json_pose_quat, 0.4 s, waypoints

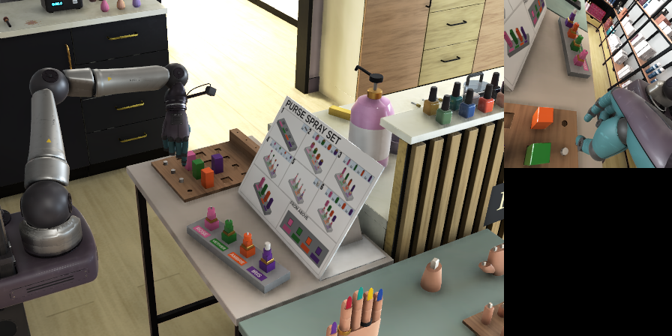R 475 173 105, 1 -2 -100, -39 -92 1, 14, tips 15 26 124, 15 67 126, 6 43 74, -10 41 66, -22 39 60. Base. Camera -84 -1344 1033, 39 76 -51, 89 -45 1
{"arm": {"position": [0.475, 0.173, 0.105], "rotation": [0.008, 0.980, -0.200, 0.006], "gripper": 0.014, "thumb": [0.015, 0.026, 0.124], "index": [0.015, 0.067, 0.126], "middle": [0.006, 0.043, 0.074], "ring": [-0.010, 0.041, 0.066], "little": [-0.022, 0.039, 0.060]}, "base": [0.000, 0.000, 0.000]}

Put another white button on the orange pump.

{"arm": {"position": [0.473, 0.203, 0.087], "rotation": [0.001, 0.965, -0.263, 0.000], "middle": [0.006, 0.044, 0.073]}}
